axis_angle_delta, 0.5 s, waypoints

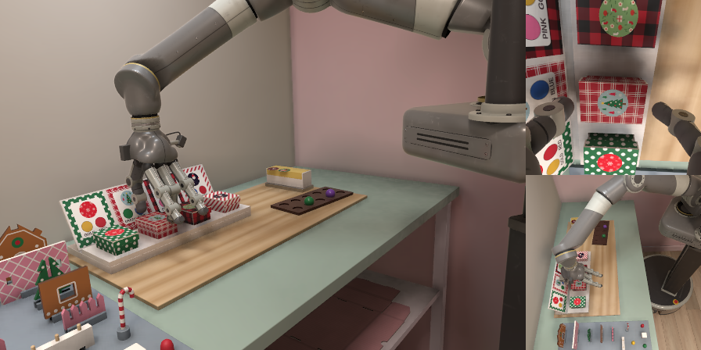R 426 601 90, 0 0 -100, -86 -51 0, 90, tips 0 -58 176, 30 125 157, 0 56 178, -30 122 159. Base. Camera -497 637 371, 93 -29 -24, -31 -95 -5

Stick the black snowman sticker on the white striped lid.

position: -0.1 0.1 -1.4; rotation: 0.97 -0.03 -0.25 0.1; gripper: 9.1; thumb: 0.0 0.0 0.0; index: 0.0 0.0 0.0; middle: 0.0 0.0 0.0; ring: 0.0 0.3 -0.3
